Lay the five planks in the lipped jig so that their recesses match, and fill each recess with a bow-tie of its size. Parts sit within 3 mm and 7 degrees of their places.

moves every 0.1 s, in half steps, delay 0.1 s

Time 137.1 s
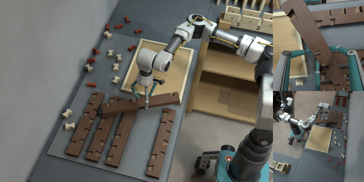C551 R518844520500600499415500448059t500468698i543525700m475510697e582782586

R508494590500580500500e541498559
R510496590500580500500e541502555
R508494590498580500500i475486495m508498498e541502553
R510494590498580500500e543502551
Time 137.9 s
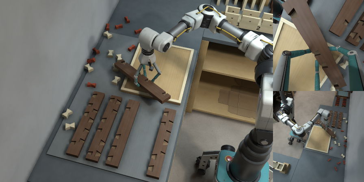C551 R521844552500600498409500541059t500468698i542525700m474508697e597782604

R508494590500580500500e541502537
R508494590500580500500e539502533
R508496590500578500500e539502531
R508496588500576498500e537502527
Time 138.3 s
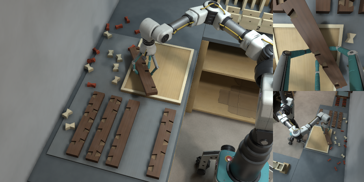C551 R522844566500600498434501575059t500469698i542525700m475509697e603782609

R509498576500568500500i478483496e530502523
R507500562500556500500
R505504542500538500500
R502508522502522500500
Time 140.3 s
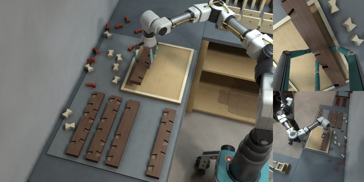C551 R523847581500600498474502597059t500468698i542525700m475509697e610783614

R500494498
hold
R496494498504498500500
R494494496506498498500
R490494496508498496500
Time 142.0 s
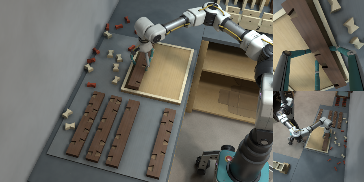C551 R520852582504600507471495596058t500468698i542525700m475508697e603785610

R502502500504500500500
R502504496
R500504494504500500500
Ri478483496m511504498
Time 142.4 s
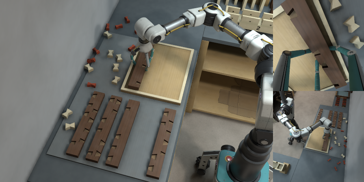C551 R520854583504600508471493595058t500468698i542524700m475508697e603785609

R502498496
R502494498502500500500
hold
hold
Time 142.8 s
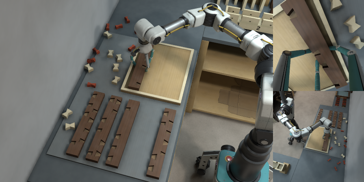C551 R520854583504600509471493595058t500468698i543524700m475509697e603785609

R502496496t500505499i483487498m507502499
R502498496500500500500t500502500i494496500m503501500
Rt500499500i500501500m499500500
Rt500498500i501500500m499501500
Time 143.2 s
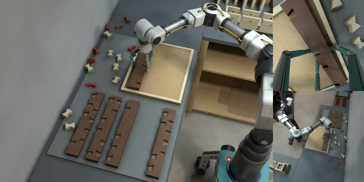C551 R520854583505599509471493595061t500468698i545526700m474509698e603785609

Rt500498500i501500500m498501500
R502496498t500497500i501500500m498502500
Rt500492500i504502499m494505500
Rt500485501i509505499m485512501
Ri507504500m486512502
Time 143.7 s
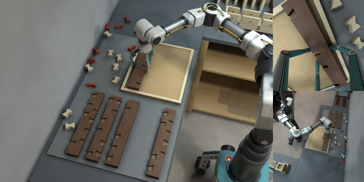C551 R520854583505599509471493595078t500457699i550528700m467515698e603785609

Ri503502500m490509501
Ri498499500
Rt500499500m499502500
Ri497499500
Ri497499500
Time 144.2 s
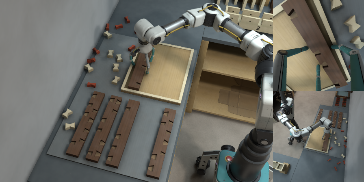C551 R520854583505599509471493595092t500450699i551529700m457525699e603785609

R502494498i496498500
R502482498i496498500
R502466498i496498500e498482498
R502446496i496498500
R502434496i497498500
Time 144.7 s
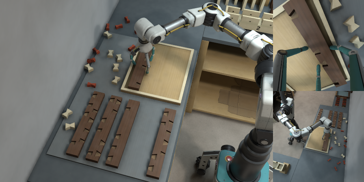C551 R520852583505599509471493595089t500450699i546527700m457525699e603784609

R502442498
R502460498
R502478498
hold
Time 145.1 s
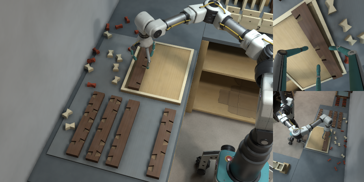C551 R520842583505599509471493595087t500450699i543525700m457525699e602779609

hold
hold
hold
B500506500
B500516500
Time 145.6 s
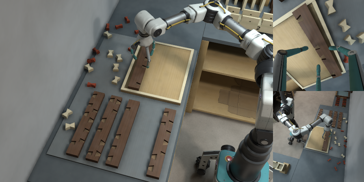C551 R520842583505599509471493595087t500450699i543525700m457525699e602779608

B500529500
B501542500
B501552500
B501559500
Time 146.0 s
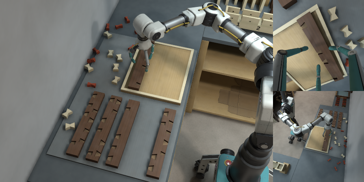C551 R517842574504600508471493595087t500450699i543525700m457525699e599779598

B500564500
B500567500
B500567500
B501565501
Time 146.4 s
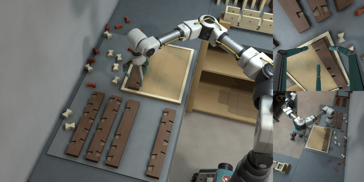C551 R510842547505599509471492595087t500450699i543525700m457525699e591779572

B501562501
B500556500
B500548500
B500538500
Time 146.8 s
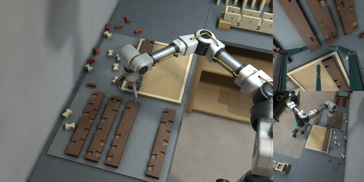C551 R502842522505599509471492595087t500450699i543525700m457525699e585779548

B501527500
R502500504 B500515500
hold
hold
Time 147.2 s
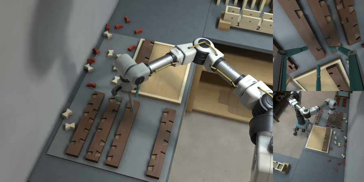C551 R499842510505599510471492595087t500450699i543525700m457525699e582779537

hold
hold
hold
hold
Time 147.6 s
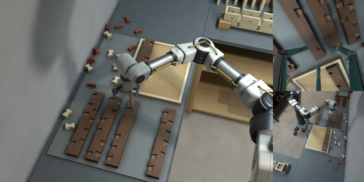C551 R499842512505600509471493595087t500450699i543525700m457525699e582779537

hold
hold
hold
hold
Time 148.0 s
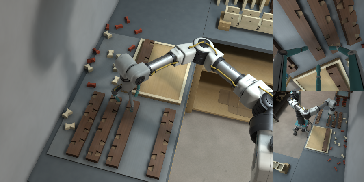C551 R499842510505599509471493595087t500450699i543525700m457525699e582779536

R498498494500496500500t500495500i504502500m495503500
R492498488500492500500
R477502474498478500500
R459506459496462498500
R439510441492442498500
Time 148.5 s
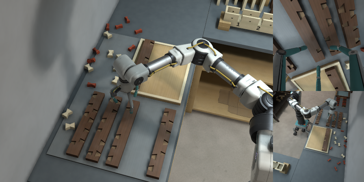C551 R497842508504600509464493593096t500446699i547527700m452527699e580779535

R423514425492428498500
R414514418490418500500
R412514414490416502500e426506411
R414510416492418502500
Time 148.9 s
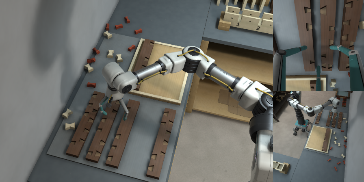C551 R481845494503600504424500565096t500445699i547527700m452528699e567782521

R422506423494424504500
R439508439494440504500
R459514457496458502500
R478518476498476502500
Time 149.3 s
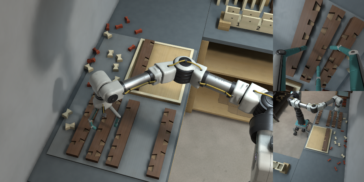C551 R469847482501600500405501531096t500445699i547527700m452528699e558782507

R492518488
R498514496500496502500
R502508500
hold
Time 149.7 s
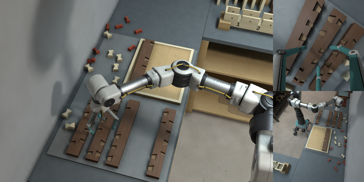C551 R468850481500600500403500526096t500445699i547527700m452528699e557784505

R502500498
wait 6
R504498496
hold
hold
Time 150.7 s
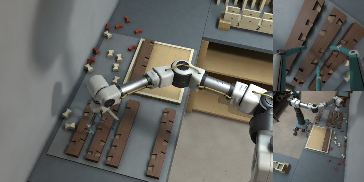C551 R468851481500600500404500526096t500445699i547527700m452528699e557784505

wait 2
R502498500
R502506504500502500500
R502516506
R502528506
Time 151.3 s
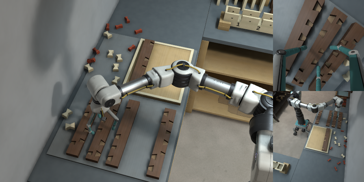C551 R468852482500600500404500527096t500445699i547527700m452528699e557785506

R502534502t500503500i498499500m503498500
R502534500t500505500i496498500m505497500
R502528498t500505500
R502516498t500505500i496498500m504497500
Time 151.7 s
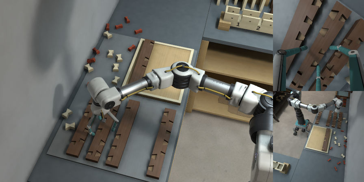C551 R468857482500600500404500527091t500448699i545526700m455526699e557787506

R502508498t500505500i496497500m504497500
Rt500505500i496497500m504497500
Rt500505500i496497500m504497500
Rt500500501i496497500m504497500
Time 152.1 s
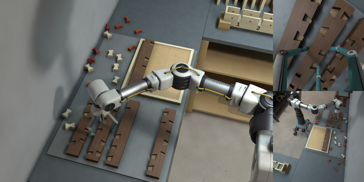C551 R468860482500600500404500527080t500454699i541524700m459524699e557789506

Ri501500500m504497500
Ri501500500m504497500
Rt500501499m504497500
Rt500500499m504497500
Rm504497500
Rt500504499i496498499
Rt500510499i489494498m509494498
